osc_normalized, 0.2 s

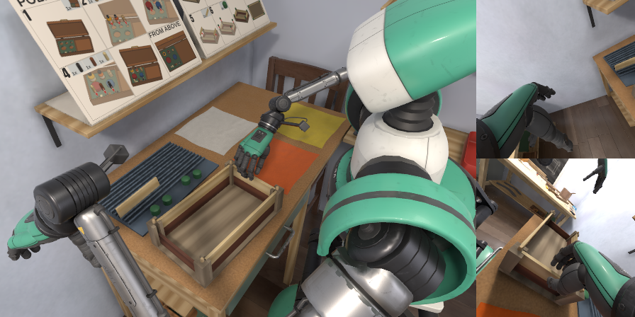R 343 -179 902, 7 18 -98, 33 93 19, 23, tips 15 28 124, 21 66 125, 4 66 126, -13 66 121, -28 69 109. L 522 322 1111, 0 0 -100, -100 0 0, 96, tips 15 12 123, 21 -106 124, 4 -106 125, -13 -107 122, -28 -104 102. Base. Camera 146 525 1585, 25 -72 -65, -94 -33 0

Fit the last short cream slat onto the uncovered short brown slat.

[0.010, 0.009, 0.097, 0.000, 0.000, 0.000, 0.51, 0.000, 0.000, 0.000, 0.000, 0.000, 0.000, 0.000, 0.000, 0.000, 0.000, 0.000, 0.000, 0.000, 0.000, 0.000, 0.000, 0.000, 0.000, 0.000, 0.000, 0.000, -1.00, 0.000, 0.000, 0.000, 0.000, 0.000, 0.000, 0.000, 0.000, 0.000, 0.000, 0.000, 0.000, 0.000, 0.000, 0.000, 0.000, 0.000, 0.000]
